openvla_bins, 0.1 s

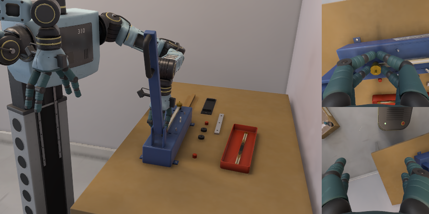R -280 -24 914, -3 92 38, 57 -30 77, 112, tips 19 -66 131, 19 66 131, -19 66 131, -19 -66 131. L -7 72 1239, -9 91 41, 39 -35 85, 0, tips 19 9 128, 19 -6 127, -19 -17 130, -19 19 131. Base. Camera 640, 3 -92 -38

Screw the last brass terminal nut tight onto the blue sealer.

128 128 128 128 128 128 255 128 128 128 128 128 128 128 128 128 128 128 128 130 127 131 127 167 144 0 128 128 128 128 128 128 128 128 128 128 128 128 128 128 128
